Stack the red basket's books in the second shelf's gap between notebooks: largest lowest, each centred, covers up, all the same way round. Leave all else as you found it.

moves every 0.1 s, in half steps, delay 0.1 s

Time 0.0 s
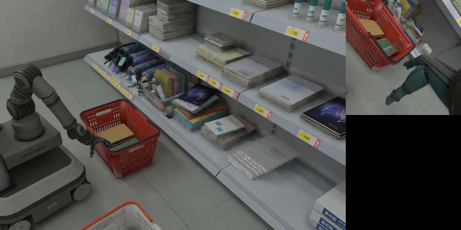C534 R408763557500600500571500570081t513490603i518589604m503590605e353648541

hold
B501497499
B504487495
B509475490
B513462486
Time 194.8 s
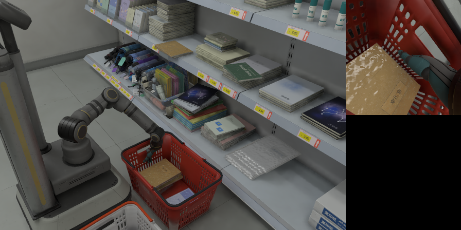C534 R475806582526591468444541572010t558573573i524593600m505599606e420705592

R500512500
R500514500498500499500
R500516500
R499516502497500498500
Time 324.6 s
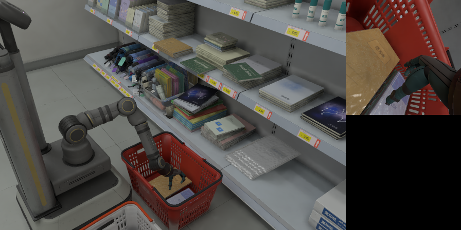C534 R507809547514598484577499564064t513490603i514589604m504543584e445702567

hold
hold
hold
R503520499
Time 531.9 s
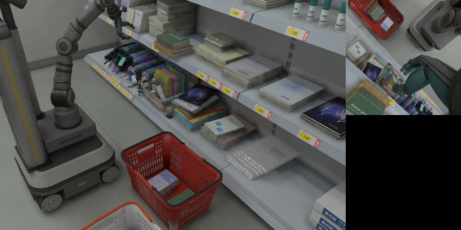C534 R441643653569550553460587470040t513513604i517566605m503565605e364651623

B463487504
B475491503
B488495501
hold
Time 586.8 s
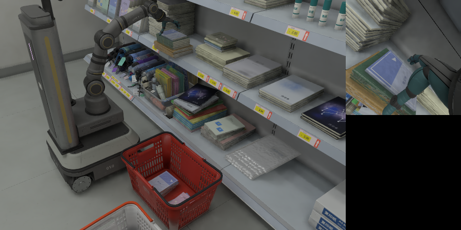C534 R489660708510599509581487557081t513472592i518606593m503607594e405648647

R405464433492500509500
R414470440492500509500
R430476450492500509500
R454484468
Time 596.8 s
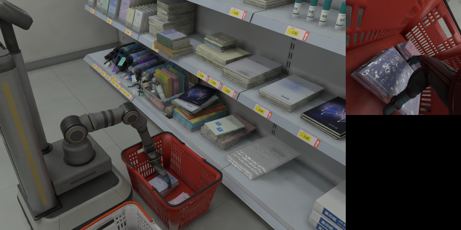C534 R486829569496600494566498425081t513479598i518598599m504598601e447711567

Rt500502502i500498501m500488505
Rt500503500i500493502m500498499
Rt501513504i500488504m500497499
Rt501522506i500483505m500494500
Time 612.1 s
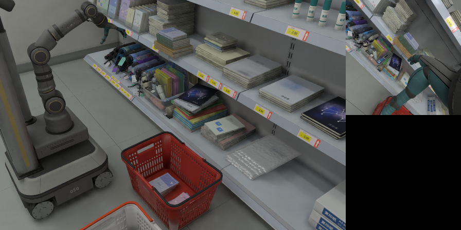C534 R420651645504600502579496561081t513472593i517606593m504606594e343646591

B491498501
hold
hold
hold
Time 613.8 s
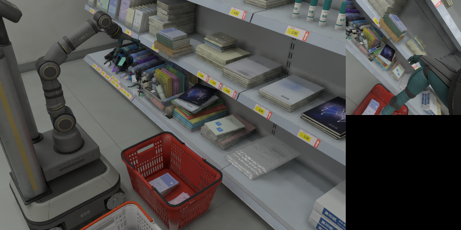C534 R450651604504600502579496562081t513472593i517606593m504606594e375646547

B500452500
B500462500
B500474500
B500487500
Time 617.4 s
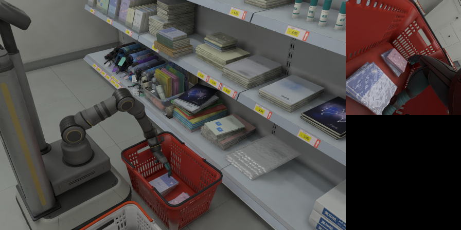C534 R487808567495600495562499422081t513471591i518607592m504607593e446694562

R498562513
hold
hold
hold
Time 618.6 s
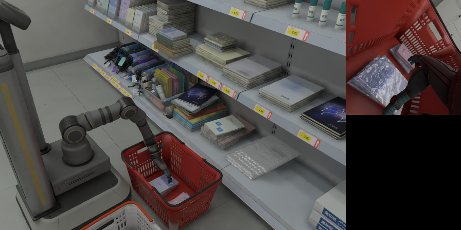C534 R486818570496600495562499422081t513471591i518607592m504607593e446702564

R499538497500504500500t500504503i500497502m500499501
R499552494498504499500t500501501i500498502m500499502
R499554494498504499500t500502502i500498502m500499501
R499548497t500509506i500493504m500496502
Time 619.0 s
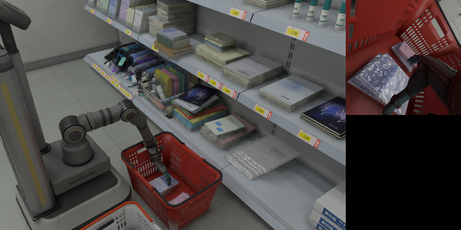C534 R486825569496600494561498420081t513474593i517605594m504607594e446708565

R499540497500502500500t499500500i500498501m500499500
R500532500t500505503i500495503m500496502
R500528500t500496497i500503498m500501500
hold
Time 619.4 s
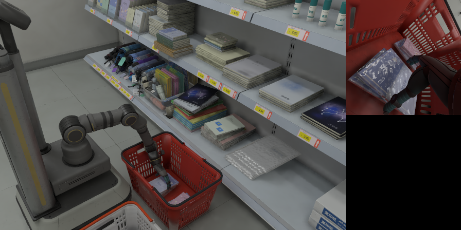C534 R486831569496600494560498420081t513478596i517601596m504604596e446714566

R500510500
hold
Rt500500501i500498502m500497502
Rt500505504i500493506m500492506
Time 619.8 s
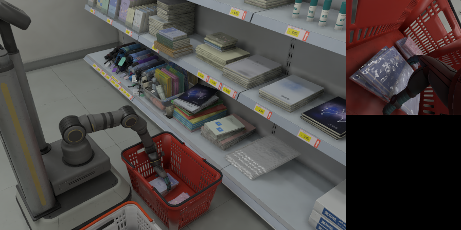C534 R486832569496600494560498420081t513475595i517603595m504604596e446715566

Rt500510507i500489508m500488508
Rt500510506i500486508m500488507
Ri500495502m500487505
Rt500504501i500491503m500498499
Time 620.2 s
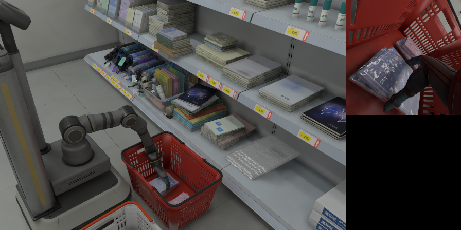C534 R486832569496600494560497420081t513479598i517596601m504595603e446715566

Rt500512503i500486504m500496499
Rt500521506i500481505m500494500
Rm500493501
Rm500492501
hold
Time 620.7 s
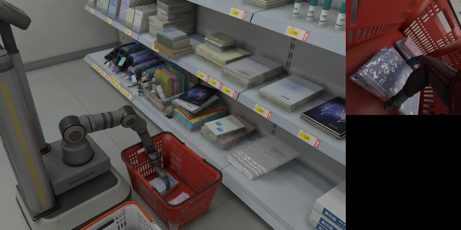C534 R486832569496600494560498420081t513481599i518595601m504594602e446715566

hold
R500490500
R500476500
R500460500
R501444498e505446489
R501424498e505432484
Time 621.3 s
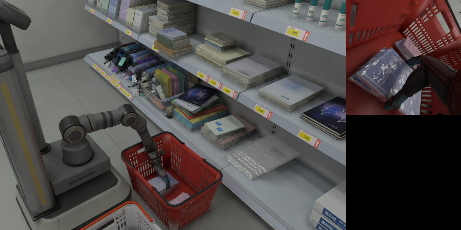C534 R486828569496600494560498420081t513481599i518595601m504594602e446710566

R502406497
R501388491
R500374481
R501354472502498501500
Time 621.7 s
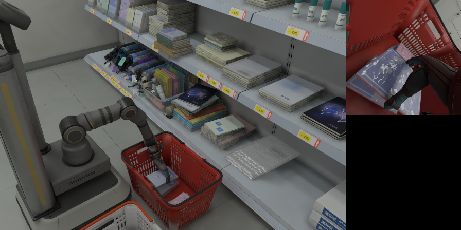C534 R486814568496600494560498420081t513481599i518595601m504594602e445695563

R502340463
R502328461501496503500e449360436
R499322461501494503500e433366430
R496320466501488503500e416374431
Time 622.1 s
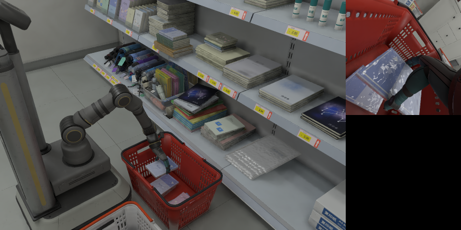C534 R486789563496600495561499421081t513481599i518595601m504594602e438673554

R492318476499482502500e400384437
R487318487499474502500
R481318500500466500500
R474320514500456500500
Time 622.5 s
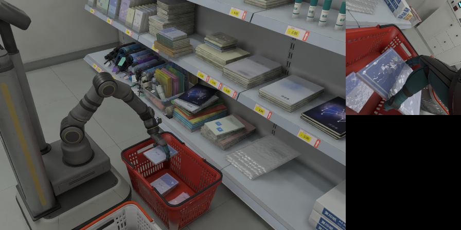C534 R485760559496600495569500427081t513481599i518595601m504594602e421655544

R468322527500446500500
R464324536500438500500
R460326543498434499500
R458326549498432499500i499483505m500492502
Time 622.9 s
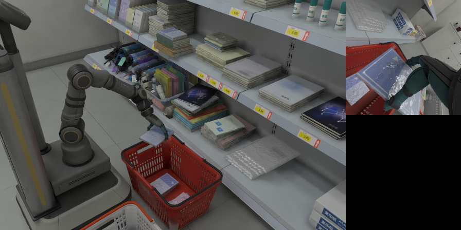C534 R479729564498600494589499454081t513481599i518595601m504594602e397646539

R457326551498430499500
R459326552500430500500
R459324552500428500500
R459324552500428500500
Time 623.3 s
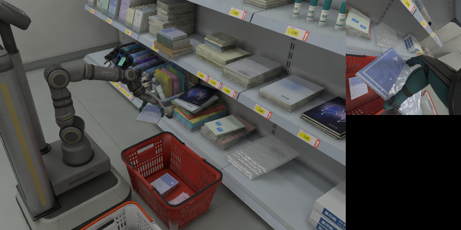C534 R474706570500600493599499484081t513481599i518595601m504594602e379646535

R459324552500428500500
R459326552501428498500
R458328549501430498500
R461338546501434498500
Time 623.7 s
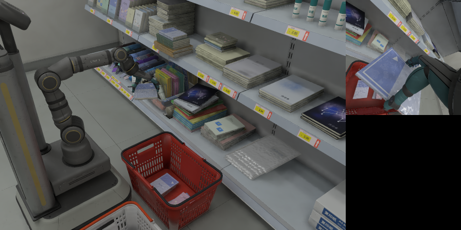C534 R466675579504600494596498528081t513481599i518595601m504594602e376647531

R464350544500438500500
R470368538500446500500
R475390531500454500500
R483426522500470500500
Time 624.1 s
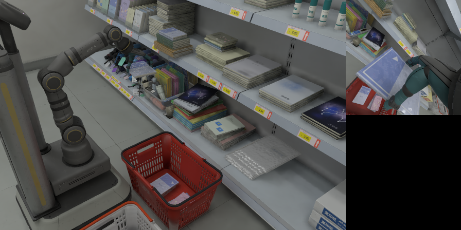C534 R461655585505600495585498553081t513481599i518595601m504594602e382646532

R491460511
hold
hold
Rt498519505i499484504
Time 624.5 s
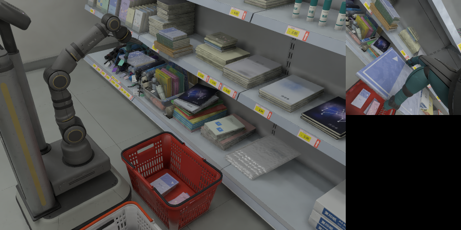C534 R459648587506600496579498561081t513481599i518595601m504594602e385646533

hold
hold
hold
R502500501
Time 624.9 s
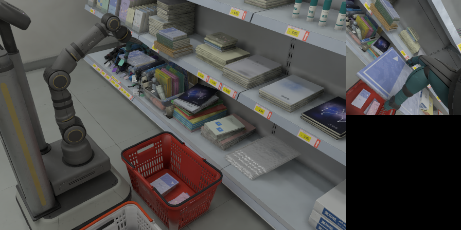C534 R459648587506600496579498561081t512482599i517595601m504595602e385646533

R504500501
hold
R503500499
hold
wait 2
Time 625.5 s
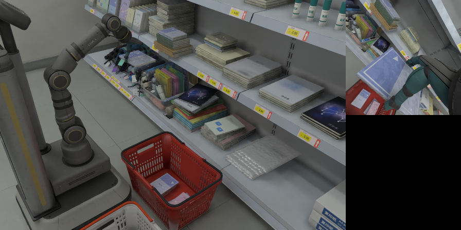C534 R460648587506600496579498561081t512482599i517595601m504595602e385646533

Rt500519505i500484505 B500506499
B501516499
B502528498
B503539497
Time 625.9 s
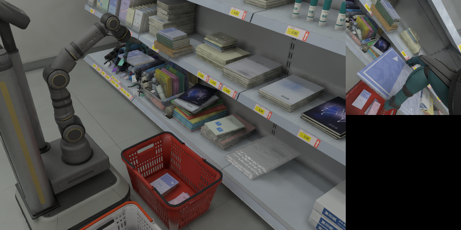C534 R457648592506600496579498561081t513482599i518595601m504595602e382646538

B504549495
B505557495
B505562494
B505566494
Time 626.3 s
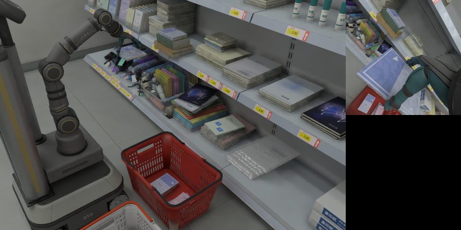C534 R445648610506600496580498560081t513482599i518595601m504595602e369646557

B505567494
B505567494
B505564494
B504559495
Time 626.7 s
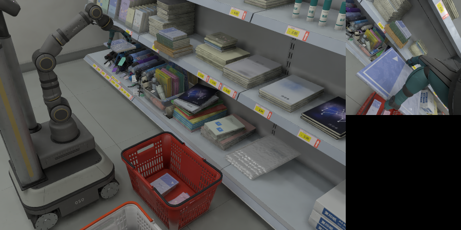C534 R430648632506600496581498558081t513482599i518595601m504595602e354646581

B504552495
Rt501518505 B503544496
R503500499 B503534497
B502522498
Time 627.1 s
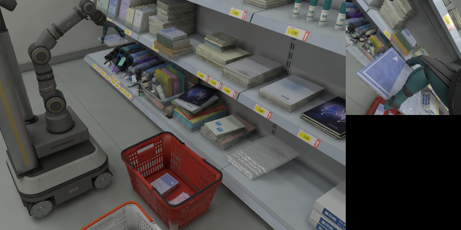C534 R420648648506600496582498557081t514482599i518595601m504595602e344646597

B501510499
hold
hold
hold
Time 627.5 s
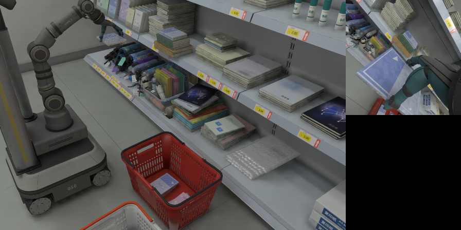C534 R420648649506600496582498557081t514482599i518595601m504595602e343646599

hold
B502500500
B509501500
B521503500
B534504500
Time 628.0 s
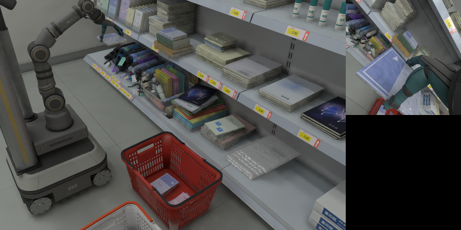C534 R422648652506600496582497557081t514482599i518595601m504595602e345646602

B545505500
Rt499518505 B554506500
B561507500
B565507500
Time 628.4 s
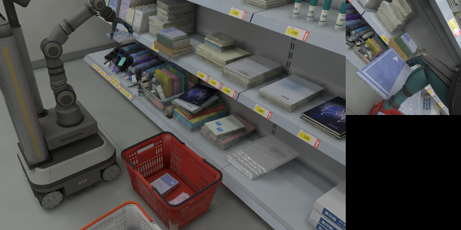C534 R436648664506600496582498557081t514482599i518595601m504595602e362646616

B566507500
B564507500
B560507500
B554506500
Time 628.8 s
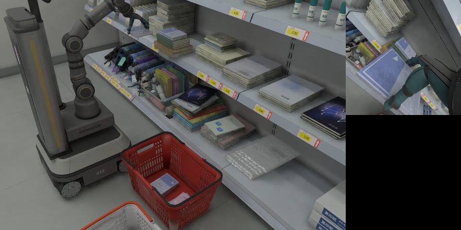C534 R459648685506600496582498557081t514482599i518595601m504595602e382646634

B545505500
B534503500
B521502500
B509501500
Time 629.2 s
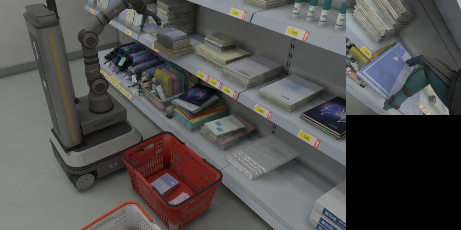C534 R471648695506600495582498557081t514482599i518595601m504595602e393646645

hold
Rt498518505m501491501
hold
hold
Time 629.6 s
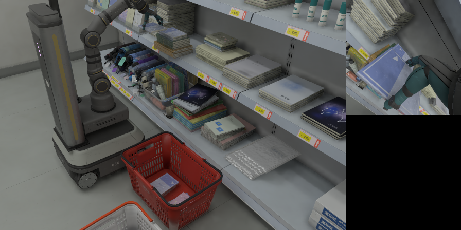C534 R471648695506600496582498557081t513482599i518595601m504595602e394646645

R517504510
R535510523502500501500
R558518539503500502500
R574524548
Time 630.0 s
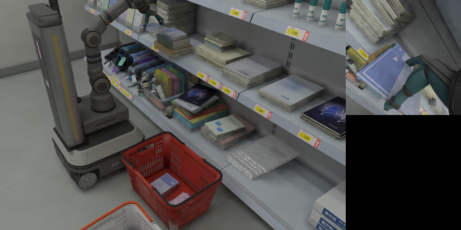C534 R475649698505600496582498557081t512482599i518595601m505595602e397646647

R586528555504498500500
R588530556504498500500t500519506i498485505
R581528552
R569526545504500500500
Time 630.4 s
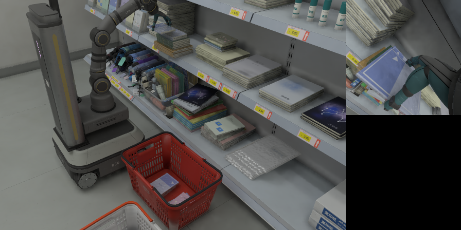C534 R486653706505600498582497558081t512481599i518595601m505594602e409647653

R557522538
R548520533
R541518529t502520506i499486504m500492502
R535518523
